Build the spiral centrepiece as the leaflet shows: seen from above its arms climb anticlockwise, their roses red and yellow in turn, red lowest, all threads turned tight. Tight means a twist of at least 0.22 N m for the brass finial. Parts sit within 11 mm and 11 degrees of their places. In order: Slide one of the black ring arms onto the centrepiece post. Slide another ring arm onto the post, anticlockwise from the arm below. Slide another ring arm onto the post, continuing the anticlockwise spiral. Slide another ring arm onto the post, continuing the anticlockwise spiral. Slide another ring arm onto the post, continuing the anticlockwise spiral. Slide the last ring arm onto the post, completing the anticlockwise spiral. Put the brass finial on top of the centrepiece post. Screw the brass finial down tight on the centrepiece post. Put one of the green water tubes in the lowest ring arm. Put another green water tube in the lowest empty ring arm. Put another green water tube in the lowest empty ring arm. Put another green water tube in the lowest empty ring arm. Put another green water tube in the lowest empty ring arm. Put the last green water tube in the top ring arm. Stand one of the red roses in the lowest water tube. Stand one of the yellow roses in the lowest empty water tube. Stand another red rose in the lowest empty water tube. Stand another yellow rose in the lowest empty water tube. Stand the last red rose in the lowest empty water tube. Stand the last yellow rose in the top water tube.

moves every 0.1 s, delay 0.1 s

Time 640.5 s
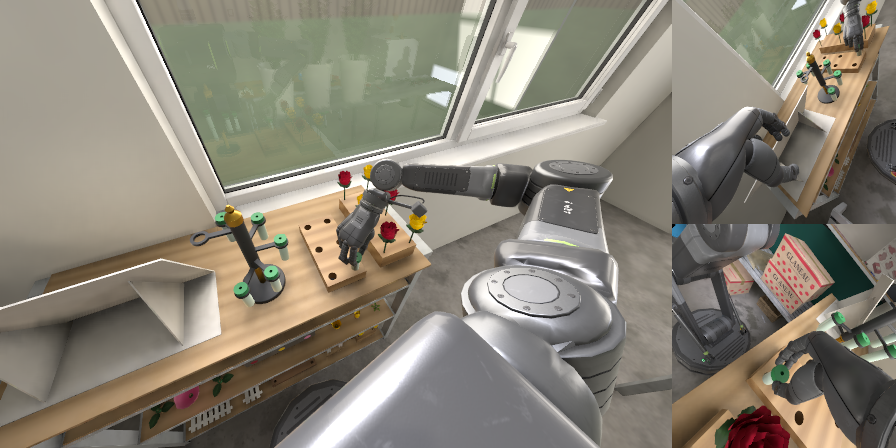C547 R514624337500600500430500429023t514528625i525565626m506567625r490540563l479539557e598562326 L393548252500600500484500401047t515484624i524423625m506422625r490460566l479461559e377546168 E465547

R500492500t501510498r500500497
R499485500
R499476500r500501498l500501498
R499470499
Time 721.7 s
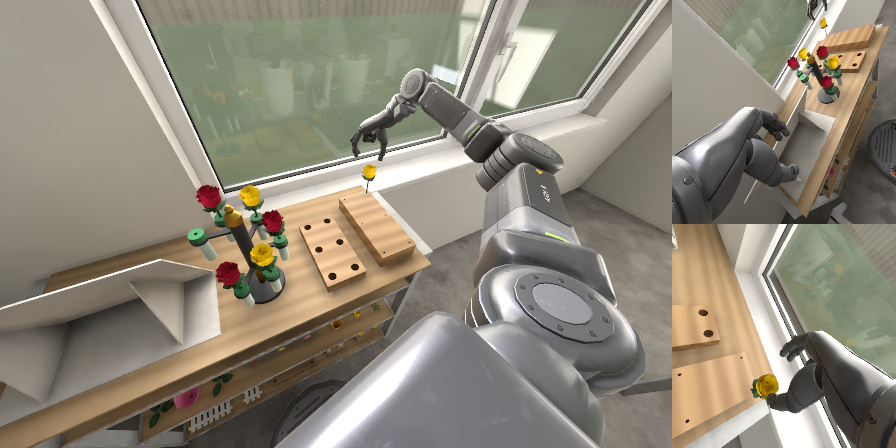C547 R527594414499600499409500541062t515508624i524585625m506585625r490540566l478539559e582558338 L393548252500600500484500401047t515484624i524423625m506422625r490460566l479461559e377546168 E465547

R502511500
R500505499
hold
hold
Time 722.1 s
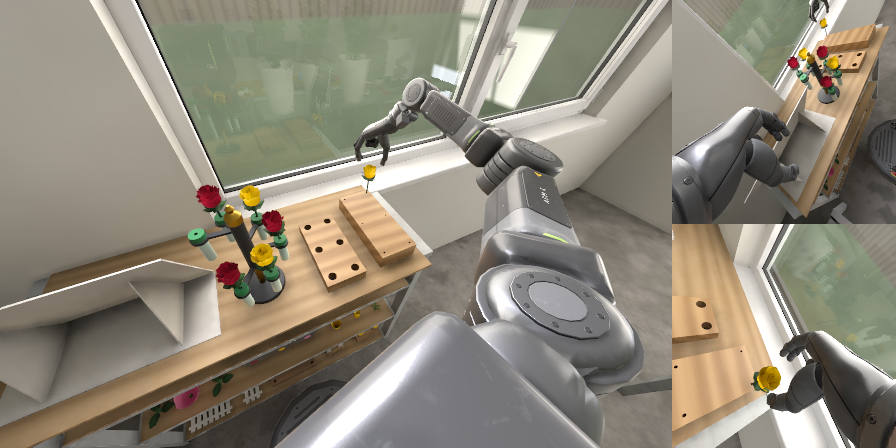C547 R529598414500600500409500541062t515508624i524585625m506585625r490540566l478539559e583559337 L393548252500600500484500401047t515484624i524423625m506422625r490460566l479461559e377546168 E465547

hold
hold
R499499499
R497498499
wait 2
R500499499
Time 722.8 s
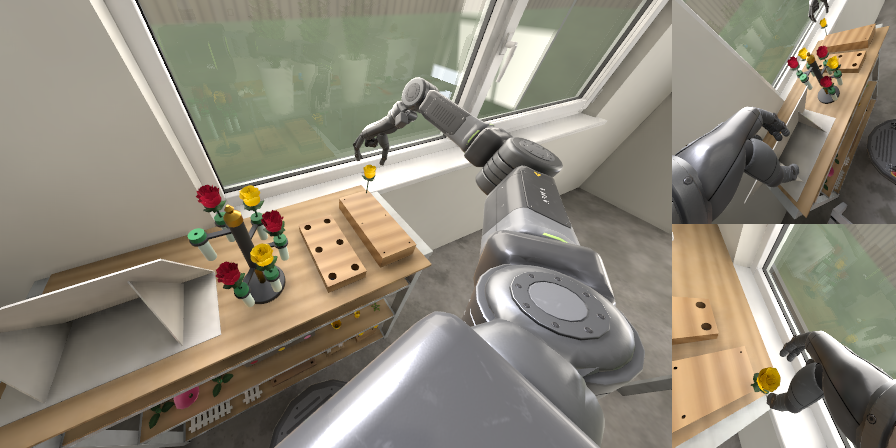C547 R528598414500600500409500541062t515508624i524585625m506585625r490540566l478539559e582559337 L393548252500600500484500401047t515484624i524423625m506422625r490460566l479461559e377546168 E465547

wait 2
R500505499
R501511498
R501518498
R501522499t500503500i500497500m500497500
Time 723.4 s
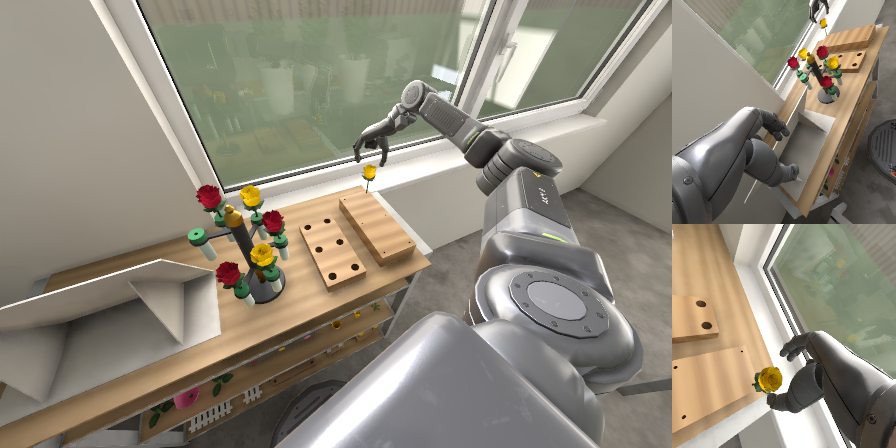C547 R529600414500600500409500541062t515508624i524585625m506585625r490540566l478539559e583560337 L393548252500600500484500401047t515484624i524423625m506422625r490460566l479461559e377546168 E465547

R501520500t500505500i500495500m500495500
R500515500
R500508499t500505500i500495500m500495500
Rt500504500i500495500m500495500
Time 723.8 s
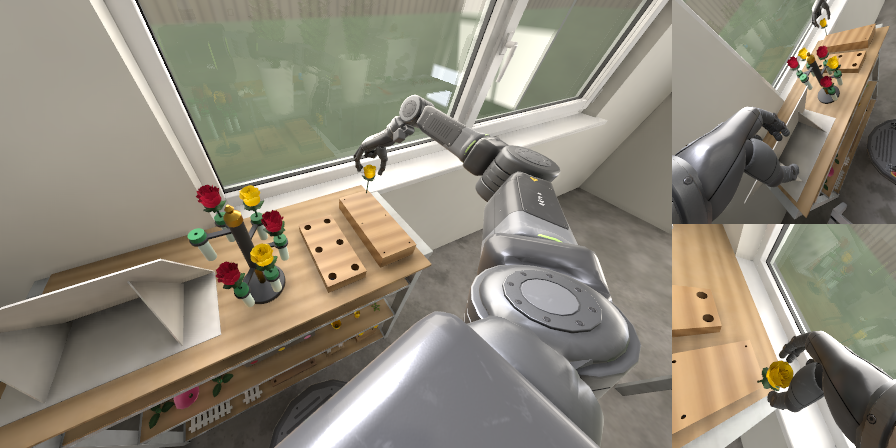C547 R529608414500600500409500541054t515512624i524581625m506581625r490540566l478539559e583562337 L393548252500600500484500401047t515484624i524423625m506422625r490460566l479461559e377546168 E465547

Rt500504500i500495500m500495500
Rt500504500i500495500m500495500
Rt500504500i500495500m500495500
Rt500499500i500495500m500501500
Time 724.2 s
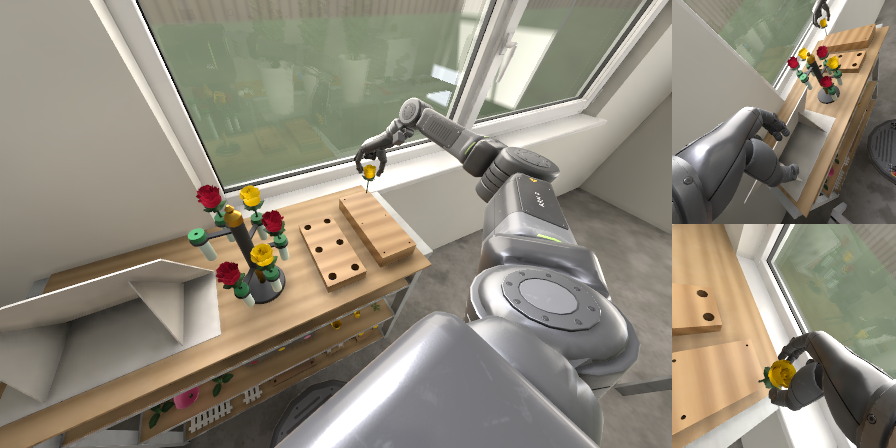C547 R529609414500600500409500541045t515516625i524576625m506576625r490540566l478539559e583563336 L393548252500600500484500401047t515484624i524423625m506422625r490460566l479461559e377546168 E465547

Rt500503500i500499500m500499500
Rt500505499r500500498l501500498
Rt501507499i500499499m500497499r500500497
Rl501500497
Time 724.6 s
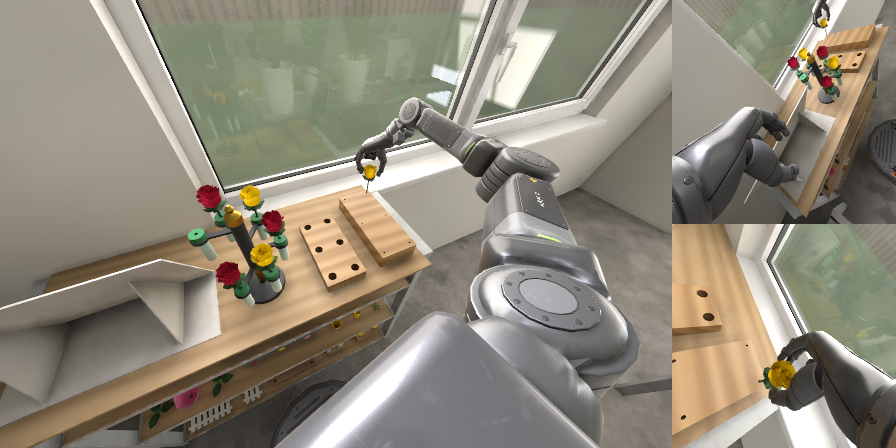C547 R529609414500600500409500541044t515516625i524574626m506575625r490540565l478539559e583563336 L393548252500600500484500401047t515484624i524423625m506422625r490460566l479461559e377546168 E465547

Ri500497499m500497499r500500497
Rt500504500r500501498l500501498
hold
hold
hold
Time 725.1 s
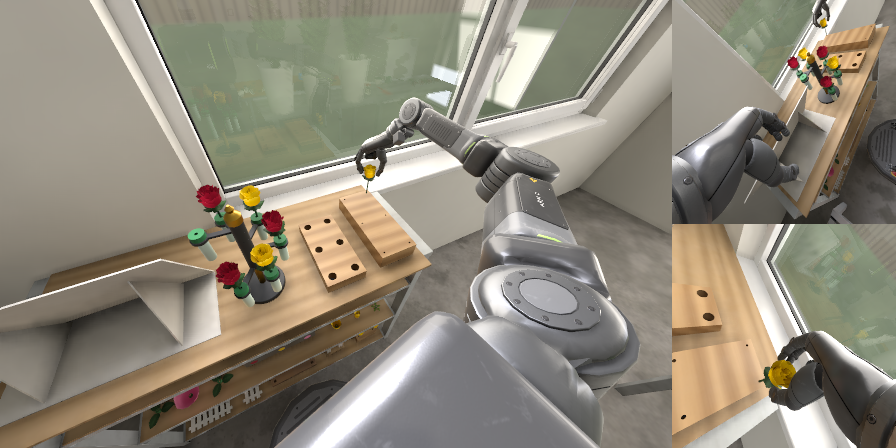C547 R529609414500600500409500541041t515518625i524574625m506574625r491541561l479540555e583563336 L393548252500600500484500401047t515484624i524423625m506422625r490460566l479461559e377546168 E465547

R499498499
R499492500
R500485500
R500476500
R500469499e499486503
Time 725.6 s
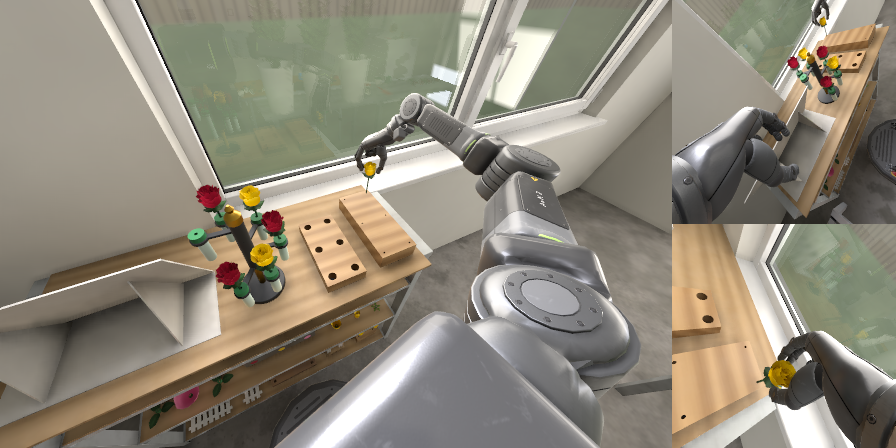C547 R529605414500600500409500541041t515518625i524573625m506574625r491541561l479540555e583562337 L393548252500600500484500401047t515484624i524423625m506422625r490460566l479461559e377546168 E465547

R499465499e498485503
R499463499
R498459498
R497452497
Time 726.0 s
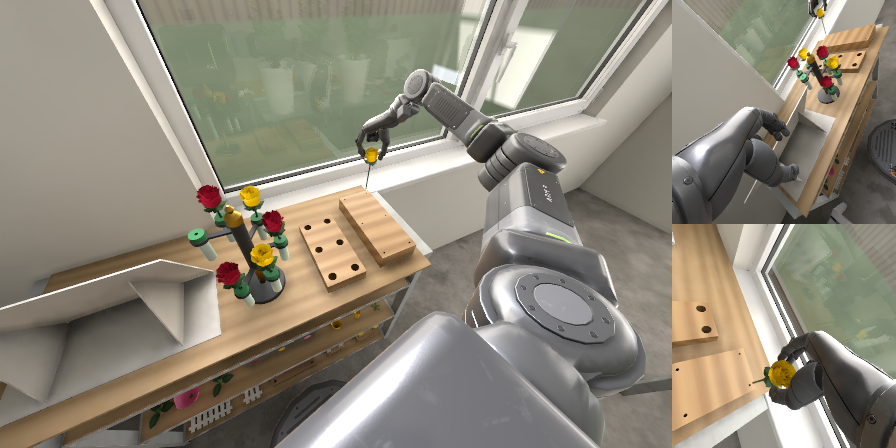C547 R529591414500600500409500541041t515518625i524573625m506574625r491541561l479540555e583557337 L393548252500600500484500401047t515484624i524423625m506422625r490460566l479461559e377546168 E465547

R495447494
R492446492
R488445488
R485447485
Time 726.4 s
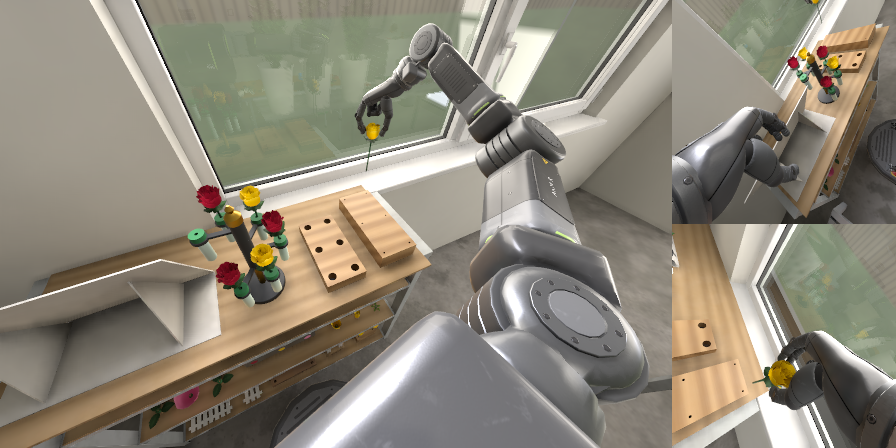C547 R526570412500600500409500541041t515518625i524573625m506574625r491541561l479540555e579551339 L393548252500600500484500401047t515484624i524423625m506422625r490460566l479461559e377546168 E465547

R481450481499500499500
R477453478e489478502
R472457473e491480501
R469462470
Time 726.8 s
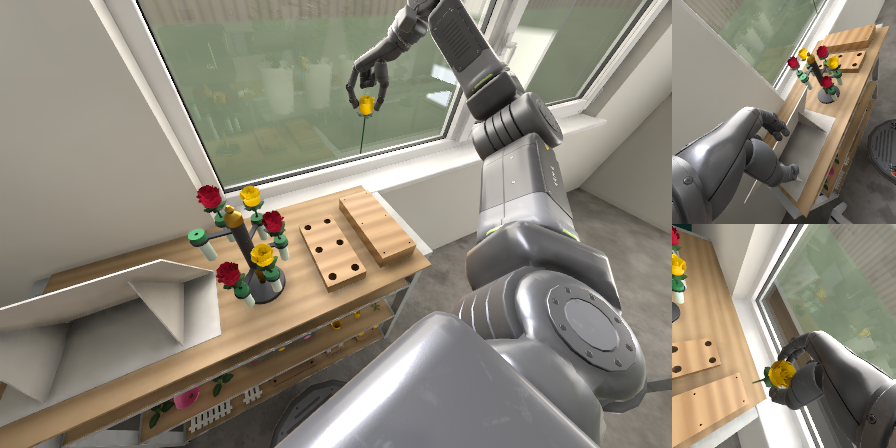C547 R518550404500600499409500541041t515518625i524573625m506574625r491541561l479540555e575543340 L393548252500600500484500401047t515484624i524423625m506422625r490460566l479461559e377547168 E465547

R467469467
R464472465
R463478464
R461482463
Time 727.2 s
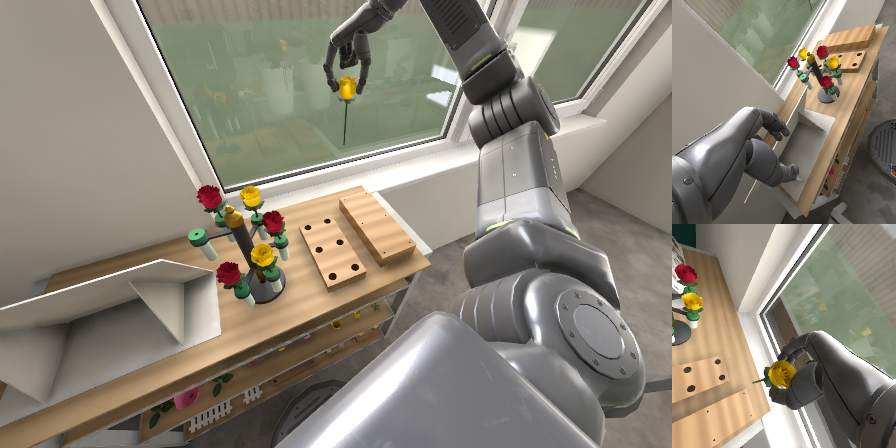C547 R504538391500600500409501541041t515518625i524573625m506574625r491541561l479540555e571538341 L393548252500600500484500401047t515484624i524423625m506422625r490460566l479461559e378546168 E465547

R461487462
R460490461e486491502
R460494461e484490502
R460496461e482491502
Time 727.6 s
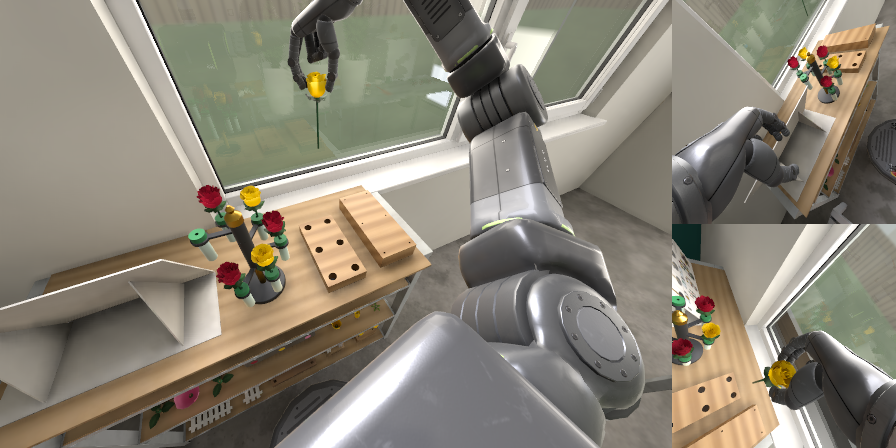C547 R488533375501600500409501541041t515518625i524573625m506574625r491541561l479540555e565535342 L393548252500600500484500401047t515484624i524423625m506422625r490460566l479461559e378546168 E465547

R460498460500500500500e478492503
R460499460t499504499i499498500m500498500r499500499e477490502
R460501461
R460502461
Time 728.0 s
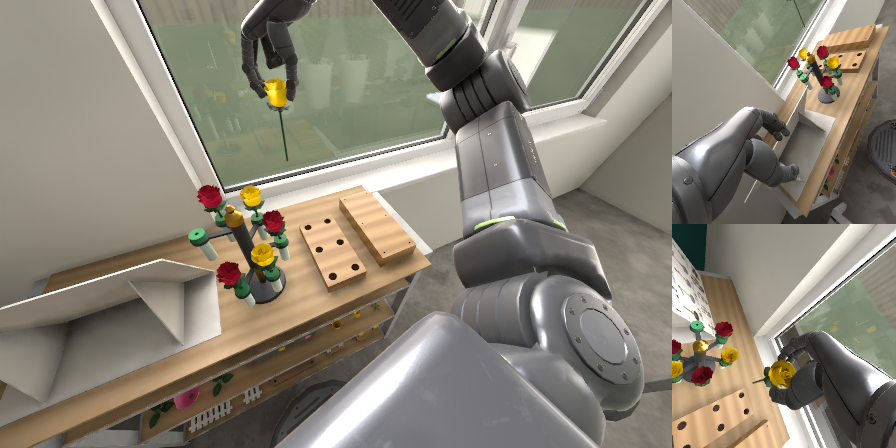C547 R471533359501600500409501541040t515518624i524573625m506574625r490541561l479540555e557531343 L393548252500600500484500401047t515484624i524423625m506422625r490460566l479461559e378546168 E465547

R461502461499500500500
R460502461
R460503461
R461505462e466490495
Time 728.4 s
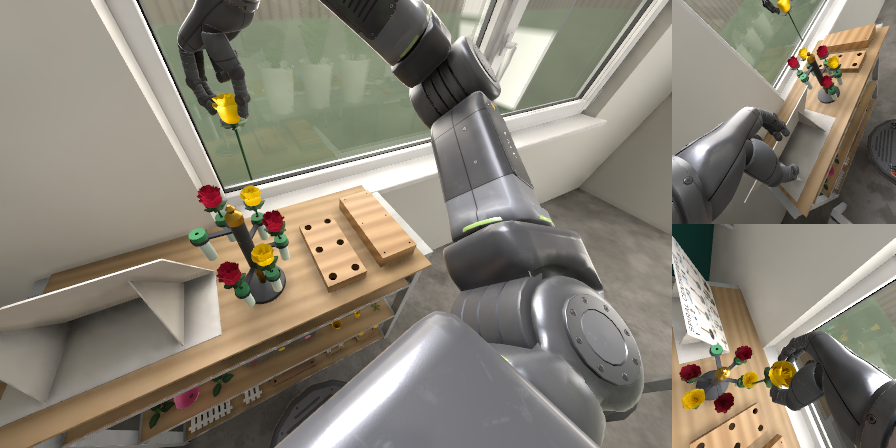C547 R455534343501600499409502542040t514518624i523573625m506574625r490541560l479540555e544527343 L393548252500600500484500401047t515484624i524423625m506422625r490460566l479461559e378546168 E465547

R462508462e466490493
R463511463
R467517466
R473521472
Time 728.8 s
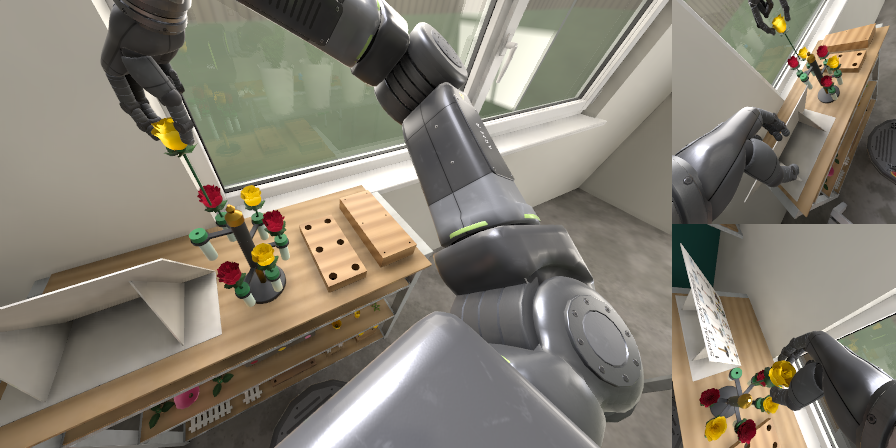C547 R439538327502600499409502542040t514519624i523573625m506574625r490541560l479540555e530523341 L393548252500600500484500401047t515484624i524423625m506422625r490460566l479461559e378546168 E465547

R484521483
R494516493
R500509498
hold
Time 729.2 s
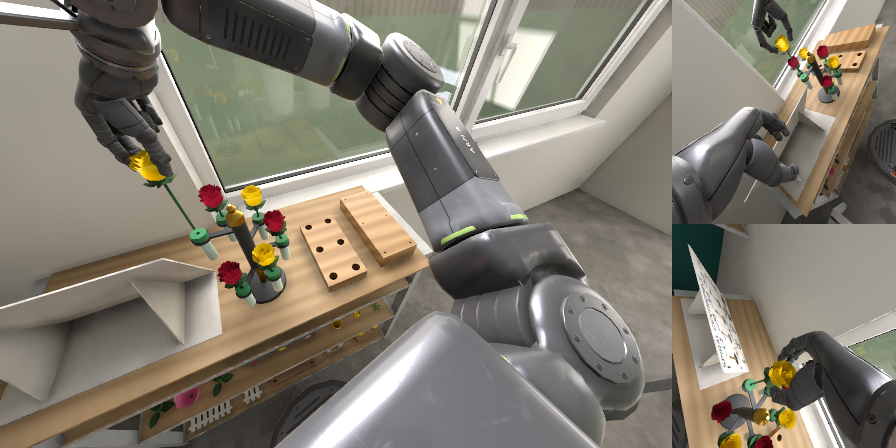C547 R432546321502600499409502542040t514519624i523573625m506574625r490541560l479540555e523526340 L394548252500600500484500401047t515484624i524423625m506422625r490460566l479461559e378546168 E465547

R502499500
hold
hold
Rt501504500
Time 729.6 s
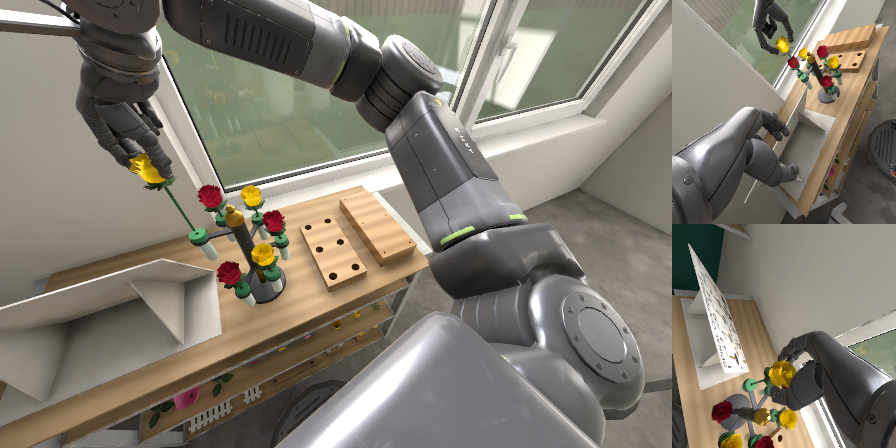C547 R432546321501600499409502542040t514519624i523573625m506574625r490541560l479540555e522526340 L394548252500600500484500401047t515484624i524423625m506422625r490460566l479461559e378546168 E465547

hold
R503499501
R504499501
hold
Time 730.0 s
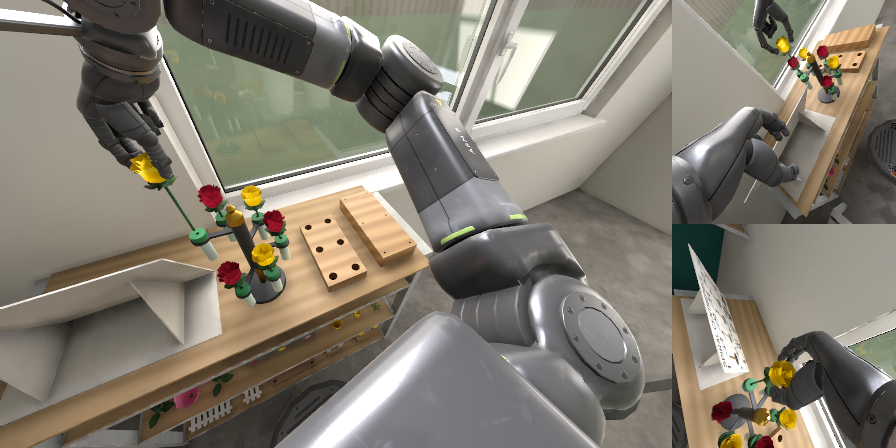C547 R433546321501600499409502542040t515519624i523573625m506574625r490541560l479540555e523526340 L394548252500600500484500401047t515484624i524423625m506422625r490460566l479461559e378546168 E465547

hold
hold
R501500500
R501501501
R501503501
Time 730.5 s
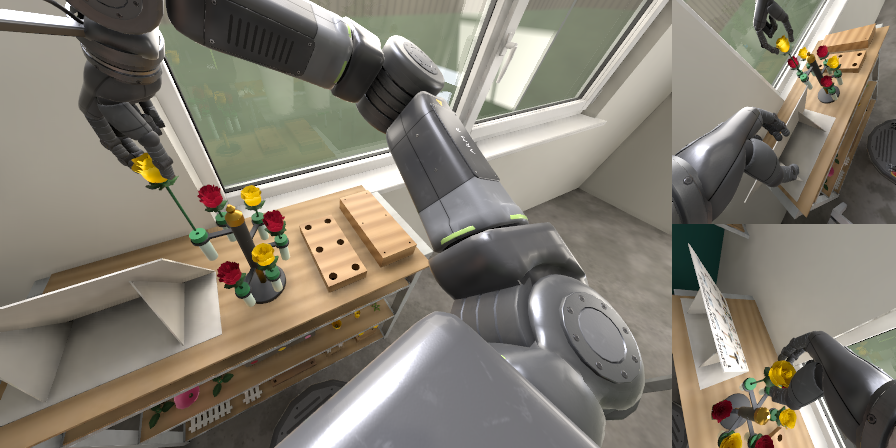C547 R433546321501600499409502542040t515519624i523573625m506574625r490541560l479540555e523526340 L394548252500600500484500401047t515484624i524423625m506422625r490460566l479461559e378546168 E465547

R501504500
R501505500
R502506500
R502507500
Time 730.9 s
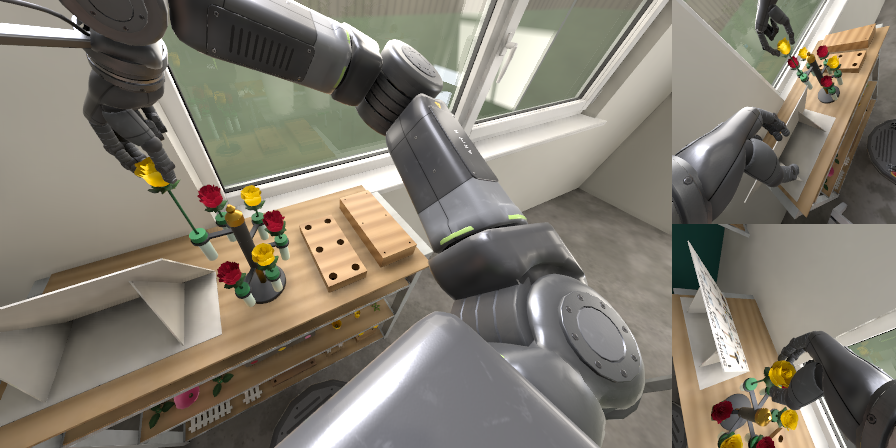C547 R432548321501600499409502541040t515519624i523573625m506574625r490541560l479540555e523527341 L394548252500600500484500401047t515484624i524423625m506422625r490460566l479461559e378546168 E465547

R502509500
R501515500501500499500
R500520499e498505501
R500522498
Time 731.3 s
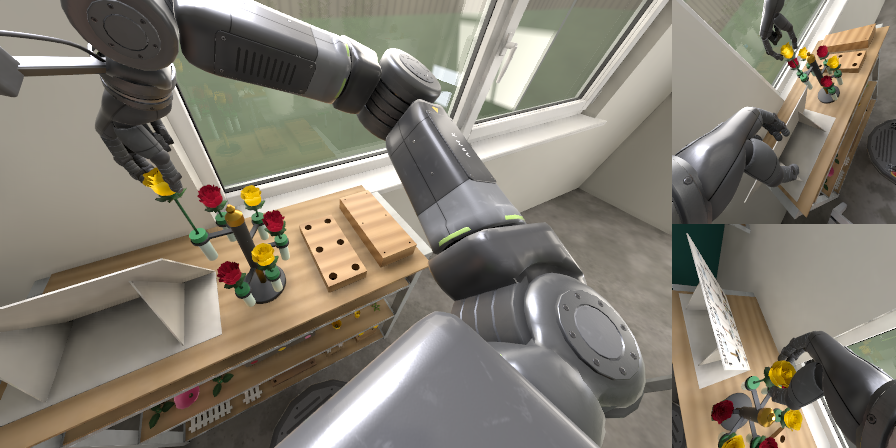C547 R432554321502600500409502542040t515519624i523573625m506574625r490541560l479540555e523530342 L394548252500600500484500401047t515484624i524423625m506422625r490460566l479461559e378546168 E465547

R501523499500500500500
R502524500
R502523500
R502518500
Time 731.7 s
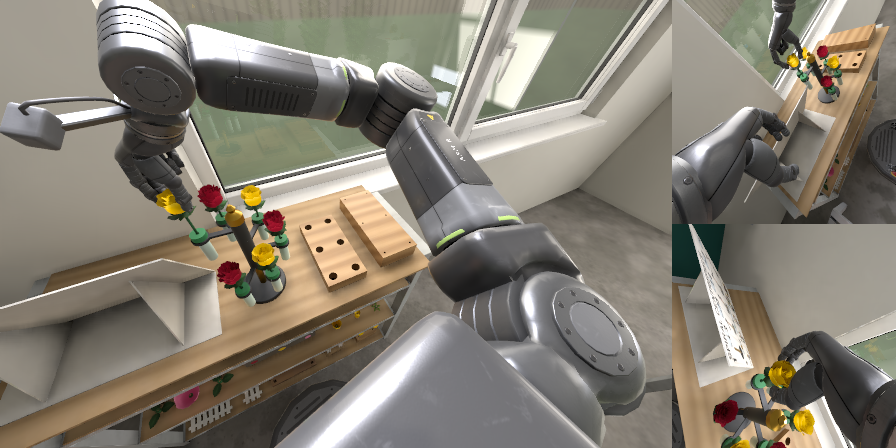C547 R432564321503600500409502541040t515519624i523573625m506574625r490541560l479540555e524534343 L394548252500600500484500401047t515484624i524423625m506422625r490460566l479461559e378546168 E465547

R501512500
R501505500
hold
R502500500
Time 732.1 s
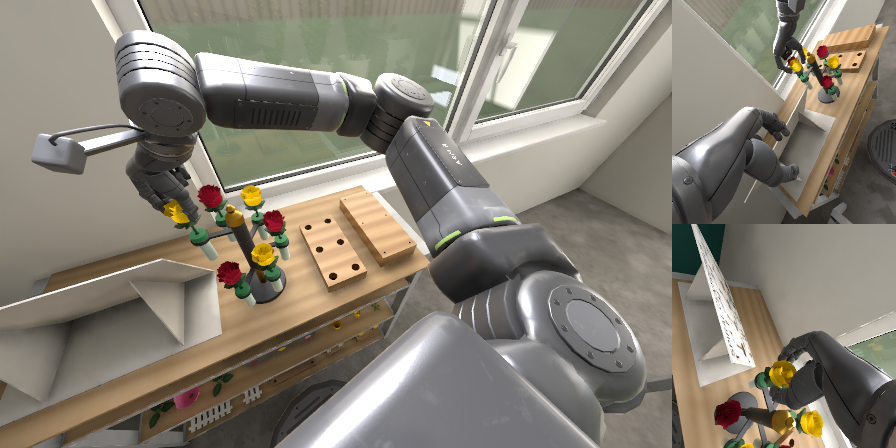C547 R432568321503600500409502541040t515519624i523573625m506574625r490541560l479540555e524537344 L394548252500600500484500401047t515484624i524423625m506422625r490460566l479461559e378546168 E465547

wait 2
Rt500502500i500499500
Rt501500500i500501500m500499500
Rt500499500m500501500
Rt500498500i500502500m500502500
Rt500498500i500503500m500503500
Rt500497500i500503500m500503500
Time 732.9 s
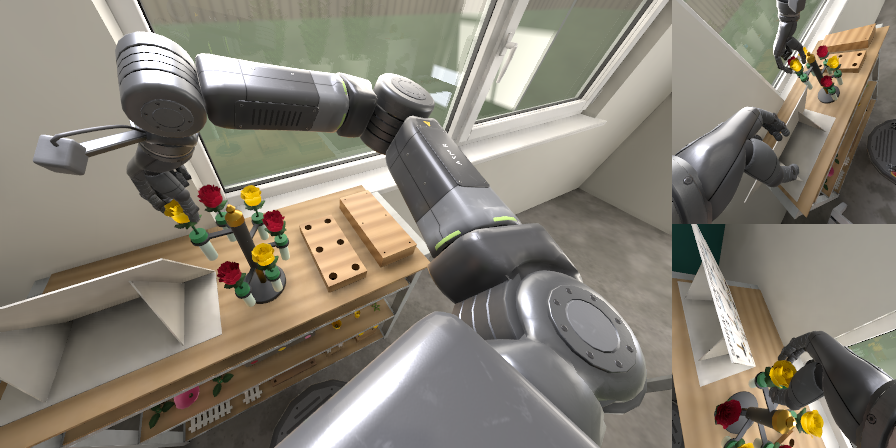C547 R432569321503600500409503541043t515517624i523575625m506575625r490541560l479540555e524537344 L394548252500600500484500401047t515484624i524423625m506422625r490460566l479461559e378546168 E465547

Rt500494500i500507500m500507500r500500502l500500502
Rl500499503
hold
Rr500500502l501499503
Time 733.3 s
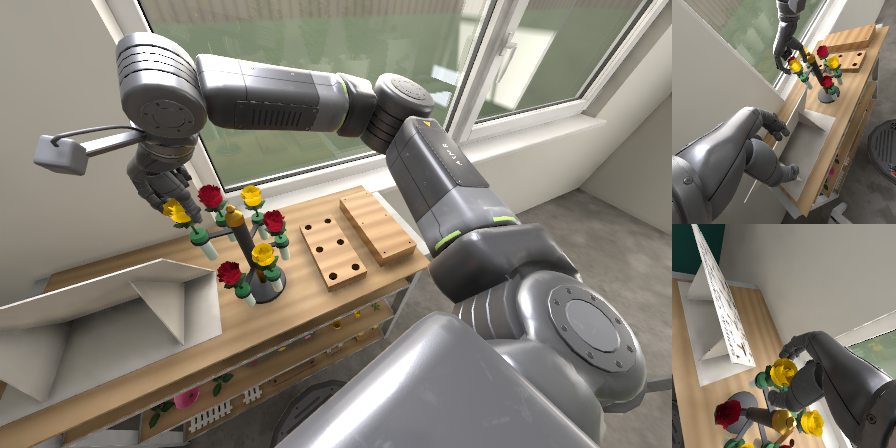C547 R432569321503600500409502541055t515512624i523581625m506582625r490541562l478540557e524537344 L394548252500600500484500401047t515484624i524423625m506422625r490460566l479461559e378546168 E465547

Rr500500502
Rr500500502
R501495500r500500502
R501488500
R501480500
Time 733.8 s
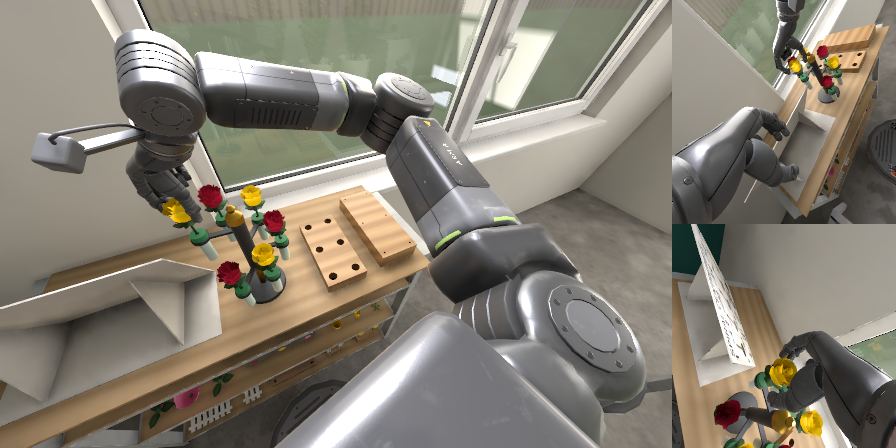C547 R432567321503600500409502541056t515511624i523582625m506583625r490541565l479539560e524537344 L394548252500600500484500401047t515484624i524423625m506422625r490460566l479461559e378546168 E465547

R502473500
R506473501t500495500i500506500m500505500
R512477504500501500500t500489500i500512500m500511500e508486498
R524485510500502500500t500484500i500514500m500516500
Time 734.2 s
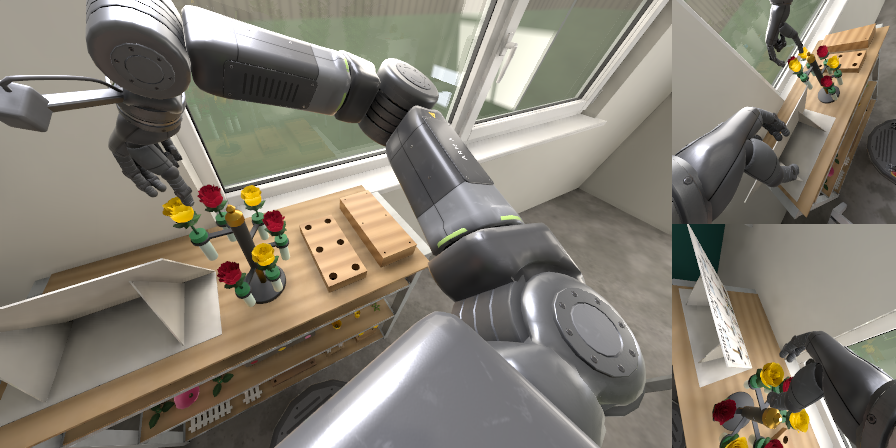C547 R433558321502600500409502541061t515509625i523585625m506585625r490541566l479539560e524533343 L394548252500600500484500401047t515484624i524423625m506422625r490460566l479461559e378546168 E465547

R539488516500504500500t500482499i500514501m500518500
R549491520500504500500t500487498i500510500m500514500
R554492522500505501500
R554495522500505501500i500505499
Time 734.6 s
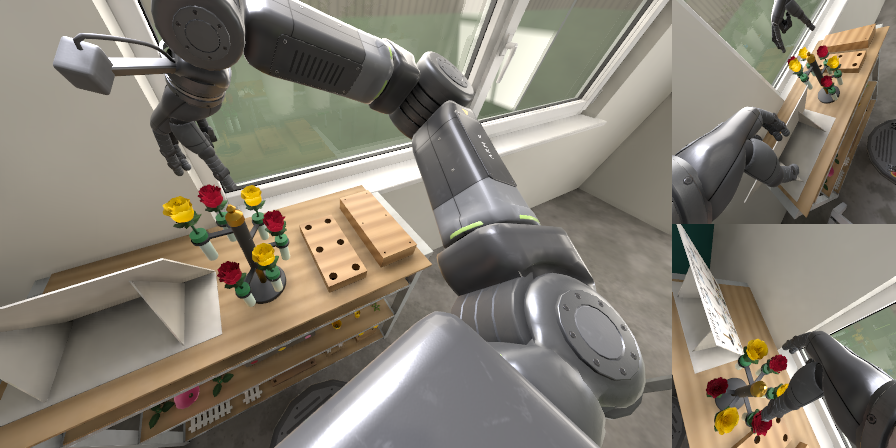C547 R449553328502600500411502546096t515489623i524602625m507605625r490541566l479539560e537531344 L394548252500600500484500401047t515484624i524423625m506422625r490460566l479461559e378546168 E465547

R554495522500505500500e552505498
R554496522500505500500t500499500
R554496521500505500500
R555497522500505500500
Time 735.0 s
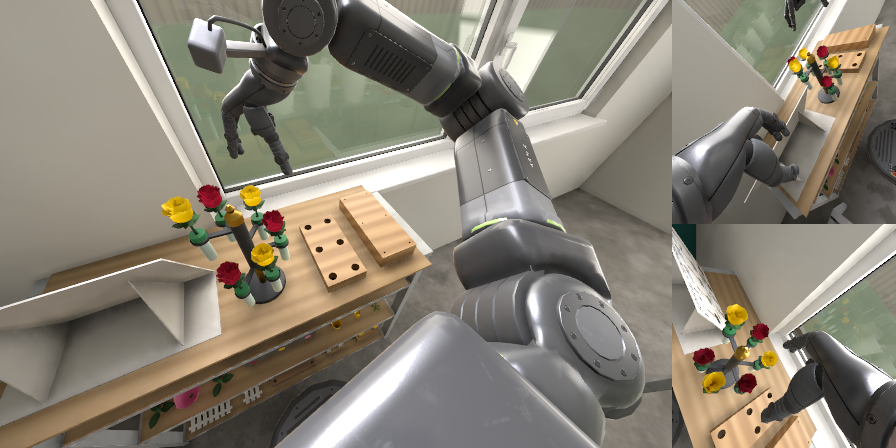C547 R470552337501600500415501553096t515488623i524605625m507607625r490541566l479539560e558534344 L393548252500600500484500401047t515484624i524423625m506422625r490460566l479461559e378546168 E465547

R555497523500505500500
R554497523500505500500
R554498523500505500500
R552500522500504500500
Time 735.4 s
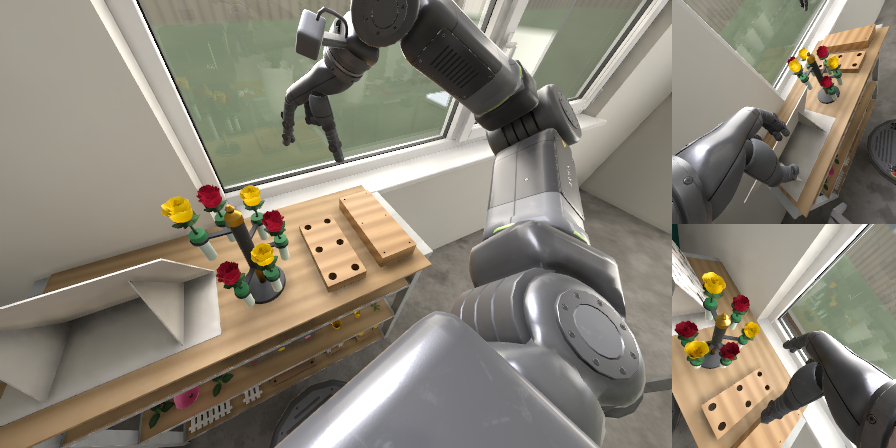C547 R492551346500600500419500558096t515488623i524604625m507607625r490541566l479539560e578540339 L393548252500600500484500401047t515484624i524423625m506422625r490460566l479461559e378546168 E465547

R549502520500504500500
R539504516500504500500
R526505511
R513505506
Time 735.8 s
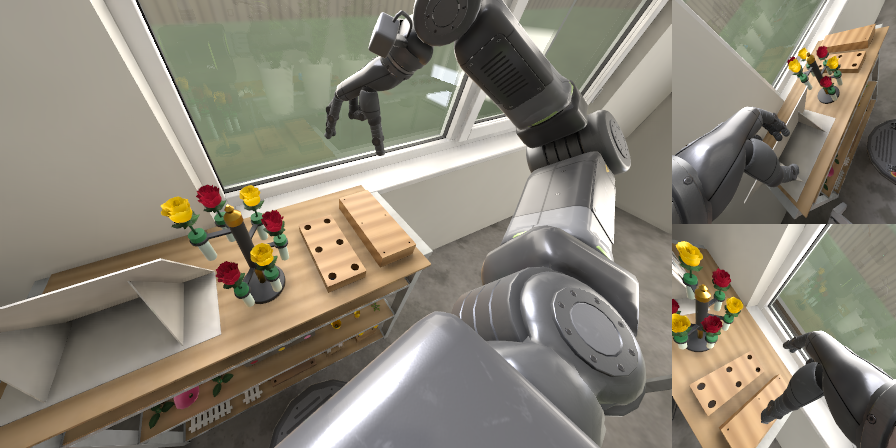C547 R510552354499600500422499563096t515488623i524604625m507607625r490541566l479539560e593546330 L393548252500600500484500401047t515484624i524423625m506422625r490460566l479461559e377546168 E465547

hold
hold
hold
hold
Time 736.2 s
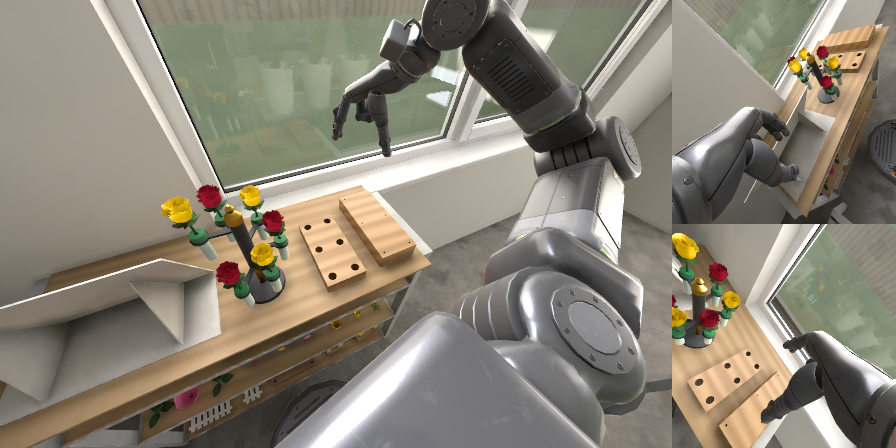C547 R512553355500600500422500563096t515488623i524604625m507607625r490541566l479539560e596547328 L393548252500600500484500401047t515484624i524423625m506422625r490460566l479461559e377546168 E465547

hold
hold
hold
R498500500
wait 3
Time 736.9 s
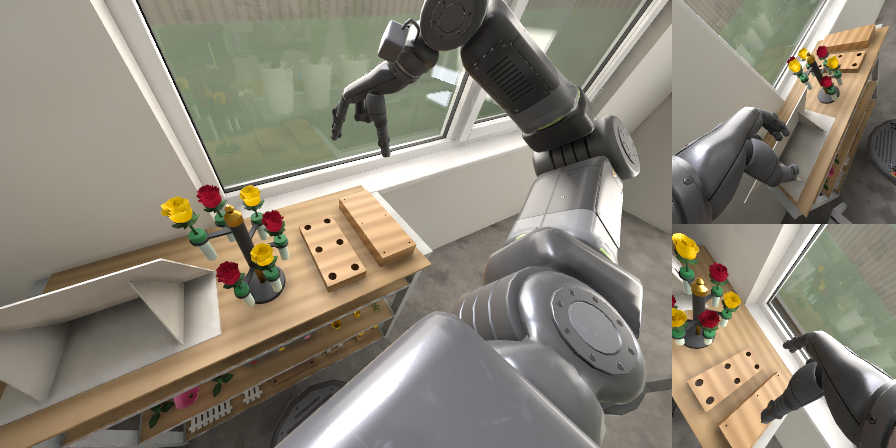C547 R512553355500600500422500563096t515488623i524604625m507607625r490541566l479539560e596547328 L393548252500600500484500401047t515484624i524423625m506422625r490460566l479461559e377546168 E465547

hold
hold
hold
hold
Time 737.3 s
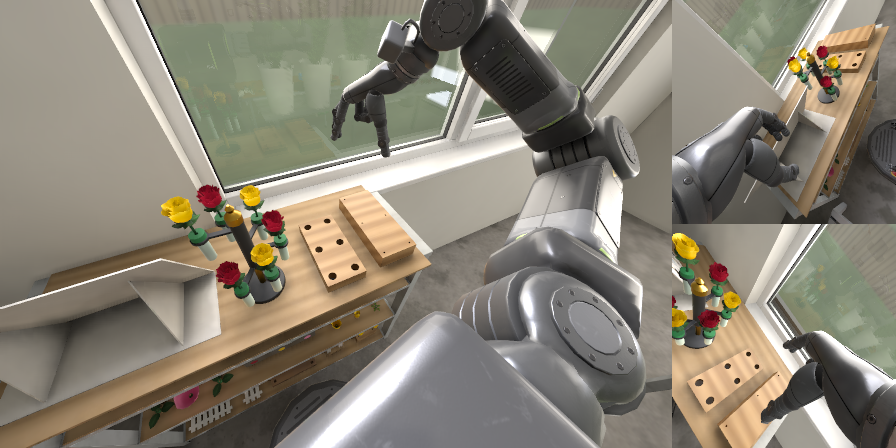C547 R512553355500600500422500563096t515488623i524604625m507607625r490541566l479539560e596547328 L393548252500600500484500401047t515484624i524423625m506422625r490460566l479461559e377546168 E465547

hold
hold
hold
hold
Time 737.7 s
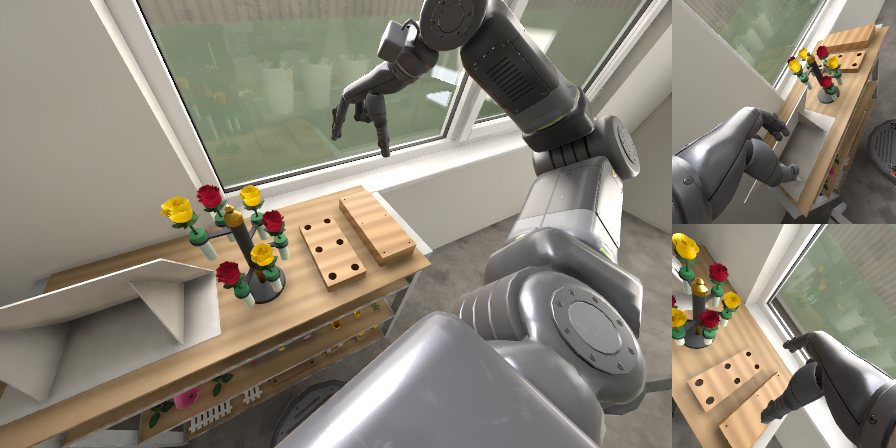C547 R512553355500600500422500563096t515488623i524604625m507607625r490541566l479539560e596547328 L393548252500600500484500401047t515484624i524423625m506422625r490460566l479461559e377546168 E465547

done
